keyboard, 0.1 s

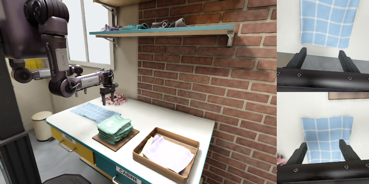R -214 402 957, 0 100 0, -53 0 -85, 76. L -478 403 1120, 0 100 0, -53 0 -85, 76. Base. Camera 530, 0 32 95, 100 -1 0

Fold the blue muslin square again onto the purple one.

B -1 -11 2.2
